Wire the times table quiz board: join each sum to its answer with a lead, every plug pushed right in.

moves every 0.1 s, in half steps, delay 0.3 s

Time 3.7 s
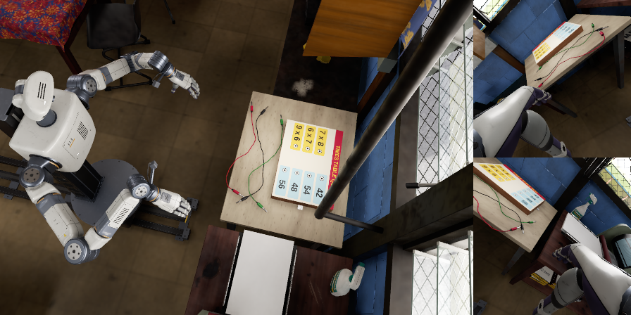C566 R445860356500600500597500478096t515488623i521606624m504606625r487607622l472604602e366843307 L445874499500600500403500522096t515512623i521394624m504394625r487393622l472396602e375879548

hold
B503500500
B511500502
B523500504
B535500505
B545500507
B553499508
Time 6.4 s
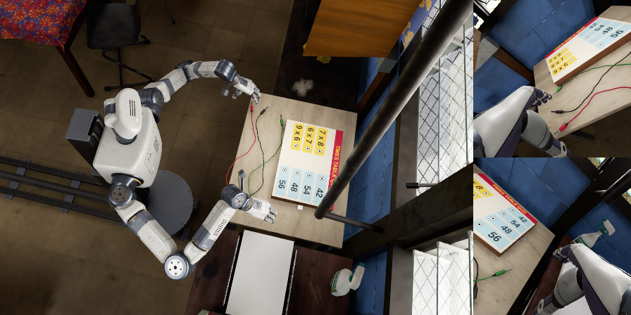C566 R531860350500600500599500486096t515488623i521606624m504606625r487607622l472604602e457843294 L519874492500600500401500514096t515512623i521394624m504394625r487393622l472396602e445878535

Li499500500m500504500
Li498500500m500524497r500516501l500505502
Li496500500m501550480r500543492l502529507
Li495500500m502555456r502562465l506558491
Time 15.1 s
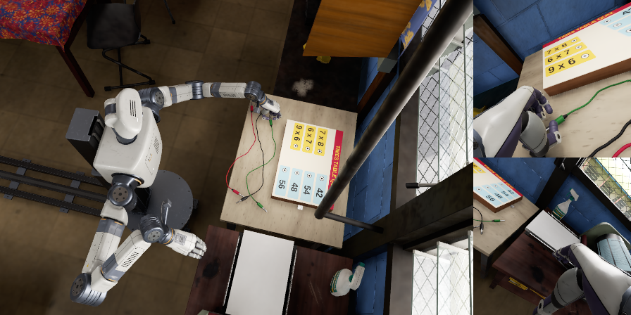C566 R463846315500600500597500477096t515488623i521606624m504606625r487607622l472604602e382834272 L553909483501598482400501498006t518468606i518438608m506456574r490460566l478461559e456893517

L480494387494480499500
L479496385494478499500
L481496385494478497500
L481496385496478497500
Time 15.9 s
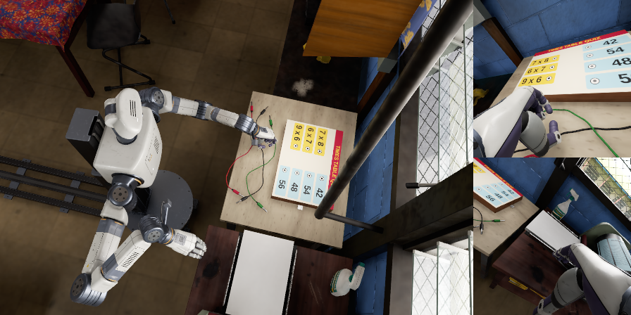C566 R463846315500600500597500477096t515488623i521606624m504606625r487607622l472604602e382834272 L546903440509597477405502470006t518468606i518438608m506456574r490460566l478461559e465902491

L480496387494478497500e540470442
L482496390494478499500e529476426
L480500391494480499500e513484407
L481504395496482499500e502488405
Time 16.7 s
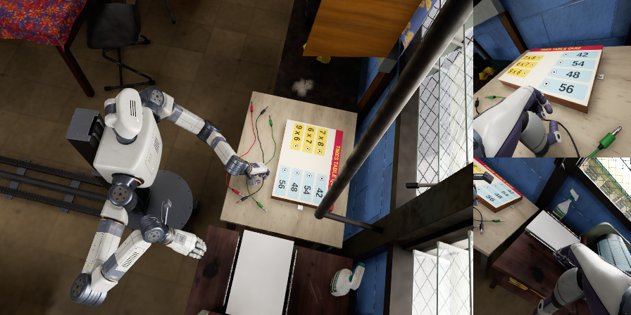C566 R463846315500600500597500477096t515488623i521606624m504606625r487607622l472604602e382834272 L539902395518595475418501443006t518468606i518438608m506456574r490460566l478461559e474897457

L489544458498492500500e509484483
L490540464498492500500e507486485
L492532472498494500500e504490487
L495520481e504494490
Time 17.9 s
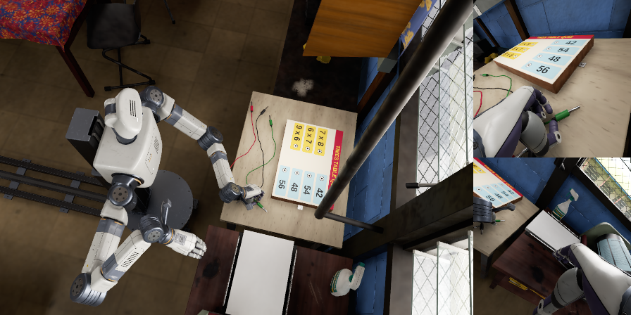C566 R463846315500600500597500477096t515488623i521606624m504606625r487607622l472604602e382834272 L534915376523594475426500432006t518468606i518438608m506456574r490460566l478461559e477891446

L501520504e505496507
L502518502e505496507
L500516500e505494507
L500512500e507492507
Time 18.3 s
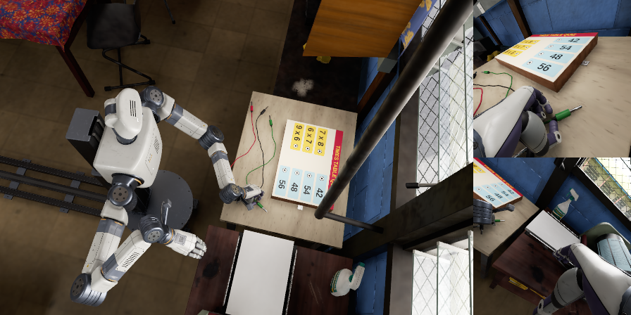C566 R463847315500600500597500477096t515488623i521606624m504606625r487607622l472604602e382834272 L534918377524594476429500430006t518468606i518438608m506456574r490460566l478461559e478890447

hold
Lt500501501
hold
hold
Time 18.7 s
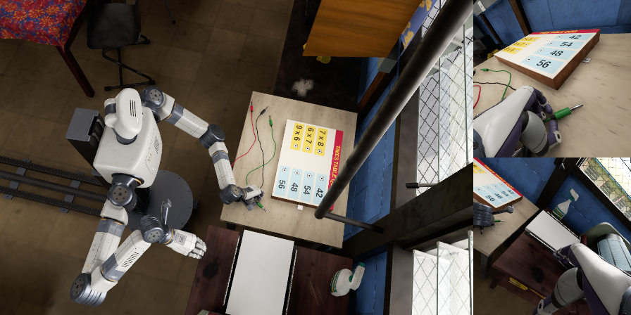C566 R463846315500600500597500477096t515488623i521606624m504606625r487607622l472604602e382834272 L535920377524594476429500429006t518468606i518437608m506456574r490460566l478461559e480889449

Lt500496501i501505501
hold
hold
Li500505500
Lt499498500i500505500
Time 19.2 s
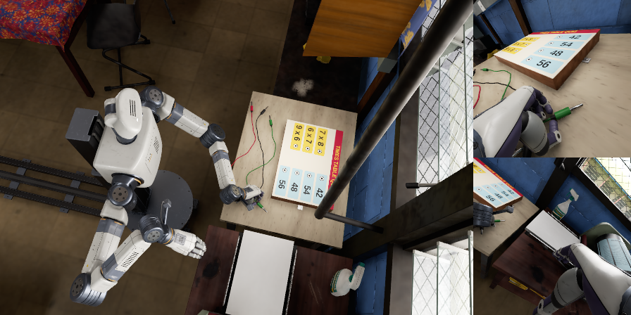C566 R463846315500600500597500477096t515488623i521606624m504606625r487607622l472604602e382834272 L535920377524594476429500429004t518466606i518440608m506456574r490460566l478461559e480888449

Lt499503500i500505500
Lt500502500i500501500
Lt500498498i501503498r500500499l501500499
Lt500494497i501505496m500500497r500500497l501499498
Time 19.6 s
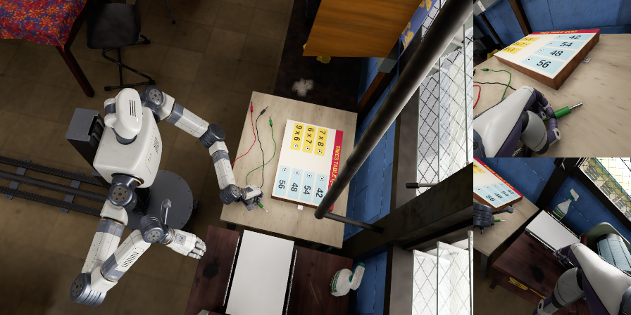C566 R463846315500600500597500477096t515488623i521606624m504606625r487607622l472604602e382834272 L535920377524594476429500429000t518464606i519445608m506456574r490460566l478461559e480888449

Lt500492497i501507496l501499497
L500502500m500500497r500500497
L500498500m500500497r500500497l501500498e506494503
L500492500m500500497r500500497l500500498e511486506
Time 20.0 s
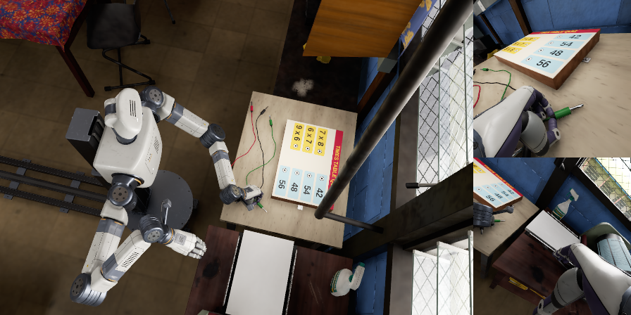C566 R463846315500600500597500477096t515488623i521606624m504606625r487607622l472604602e382834272 L535921377524594476429500429000t518464605i519447606m507456572r490460564l479461558e480888449

L500482500t501496498i501504498m500500497r500500497l500500498e515480507
L502470500t500498499i500503499m500500497r500500497l500500498e517474505
L500464500m500500497l500499498e521468506
L500464500r500499498e521468506
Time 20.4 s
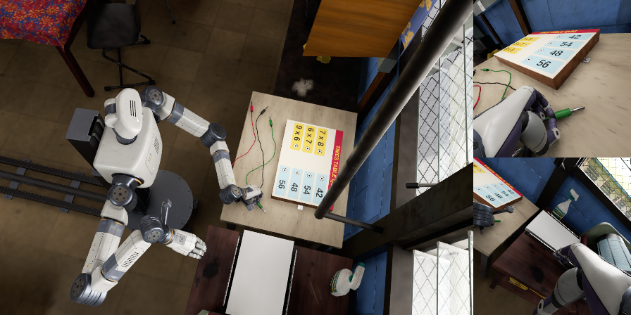C566 R463846315500600500597500477096t515488623i521606624m504606625r487607622l472604602e382834272 L535920377524594476429500429000t518463605i519447607m507456568r490460561l479460555e481887449

L500470500l500499499e515476505
L500480500
L500490500
hold
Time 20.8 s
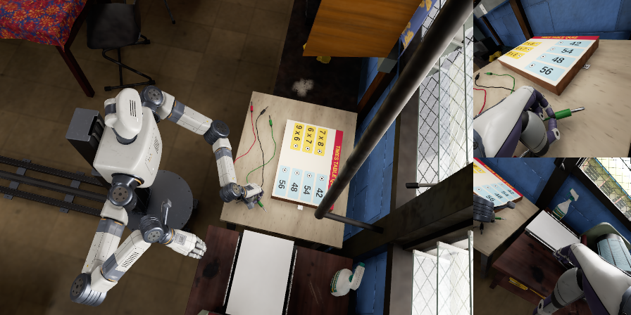C566 R463847315500600500597500477096t515488623i521606624m504606625r487607622l472604602e382834272 L535913377524594476429500429000t517464606i519447607m507456565r490459558l478459553e485881450

hold
hold
L502486500504504499500
L502470500511510498500
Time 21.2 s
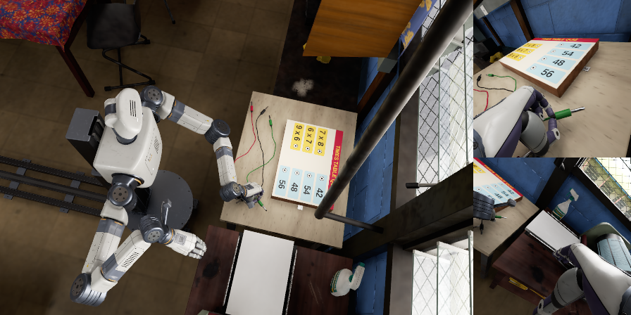C566 R463846315500600500597500477096t515488623i521606624m504606625r487607622l472604602e382834272 L535911377524594476429500429000t517464606i519447607m507456565r490459558l478459552e486880450

L504450501517516497500
L506440503523520498500
L509434508527522496500
L512438512529524495500
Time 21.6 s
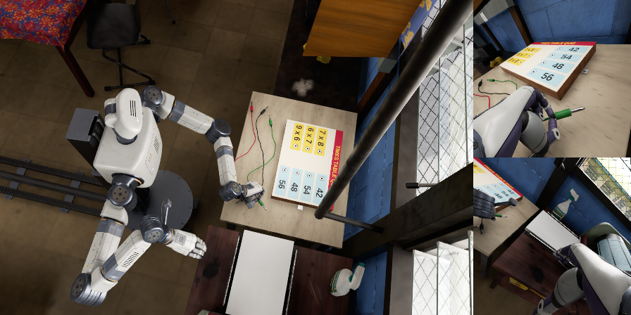C566 R463846315500600500597500477096t515488623i521606624m504606625r487607622l472604602e382834272 L535908377524595479426504432000t517464606i519447607m507456565r490459558l478459552e487878450

L518444515529526495500e523448510
L521452520529526497500e521450518
L523458522529526497500e519454521
L523460522531528495500e517456521
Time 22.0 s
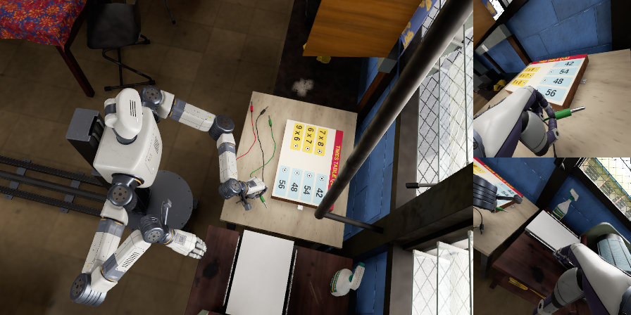C566 R463846315500600500597500477096t515488623i521606624m504606625r487607622l472604602e382834272 L537895379525597493417517447000t517464606i519447607m507456565r490459558l478459552e491870450

L523460520531528495500
L525458522531526495500
L523460522529526495500
L523464522529526495500
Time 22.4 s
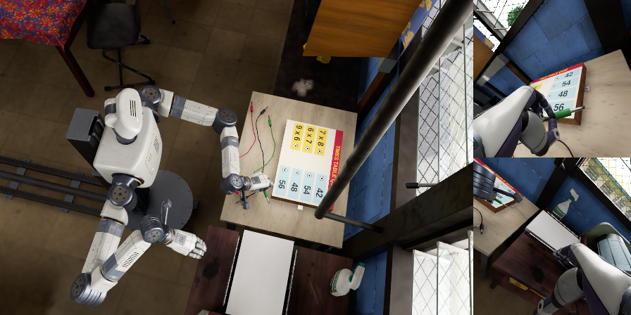C566 R463847315500600500597500477096t515488623i521606624m504606625r487607622l472604602e382834272 L542886384528596509410529468000t517464606i519447607m507456565r490459558l478459552e495860453

L525472522529526495500
L526480527529526495500
L528488529529528495500
L530496529529528497500
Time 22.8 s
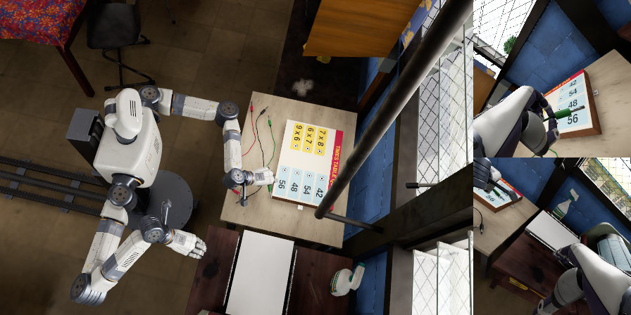C566 R463846315500600500597500477096t515488623i521606624m504606625r487607622l472604602e382834272 L546879389534591523407536492000t517464606i519447607m507456565r490459558l478459552e497852458

L529500531529526497500e504474539
L529502531529526495500
L529502531529526495500
L529502531529526495500
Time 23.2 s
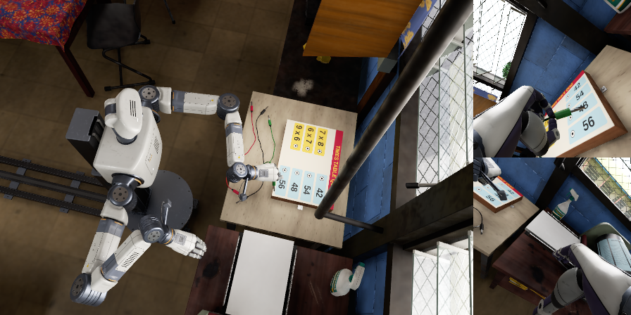C566 R463846315500600500597500477096t515488623i521606624m504606625r487607622l472604602e382834272 L552876395542584534409538517000t517464606i519447607m507456565r490459558l478459552e498847465

L529502531529526495500
L529502531529526495500
L531502534529526495500
L531504534531528495500
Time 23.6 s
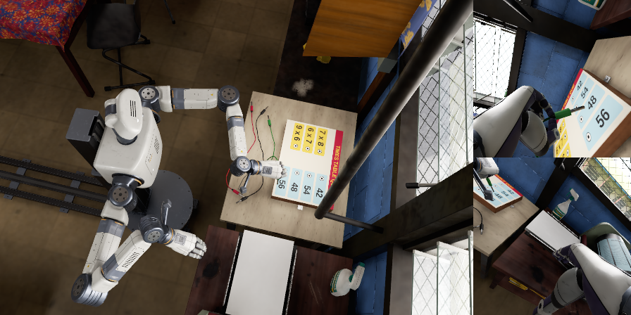C566 R463846315500600500597500477096t515488623i521606624m504606625r487607622l472604602e382835272 L559876402552574542416535541000t517464606i519447607m507456565r490459558l478459552e498843473

L527506531529528497500
L526508529529528497500e494480536
L522516526529526495500
L518524523529526495500
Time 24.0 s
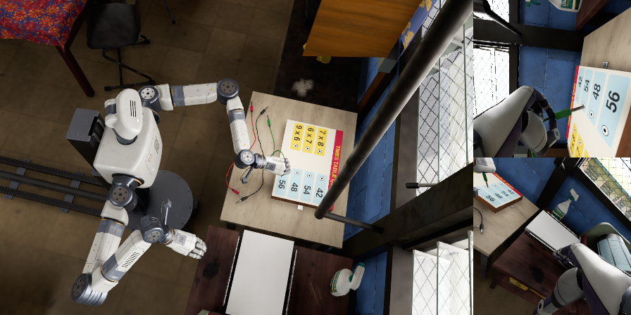C566 R463846315500600500597500477096t515488623i521606624m504606625r487607622l472604602e382835272 L565877408563563546427527562000t517464606i519447607m507456565r490459558l478459552e497841481

L512536516529526495500
L510538512527524496500
L505542507523522496500
L503538507519518497500
